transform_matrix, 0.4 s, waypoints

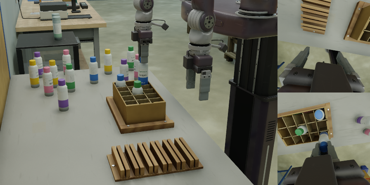R 314 -153 195, 1 1 -100, -15 -99 -1, 27. L 303 238 196, 1 0 -100, -15 -99 0, 94. Base. Camera 906 1162 625, -37 -85 -37, -92 40 0
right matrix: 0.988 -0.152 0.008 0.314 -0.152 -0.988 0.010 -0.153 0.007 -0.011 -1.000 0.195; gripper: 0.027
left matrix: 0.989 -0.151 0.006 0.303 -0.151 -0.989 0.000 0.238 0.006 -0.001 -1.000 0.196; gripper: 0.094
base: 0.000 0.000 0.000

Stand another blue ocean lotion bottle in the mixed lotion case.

right matrix: 0.988 -0.152 0.010 0.314 -0.152 -0.988 0.010 -0.153 0.008 -0.011 -1.000 0.140; gripper: 0.000
left matrix: 0.989 -0.151 0.006 0.303 -0.151 -0.989 0.001 0.238 0.006 -0.002 -1.000 0.196
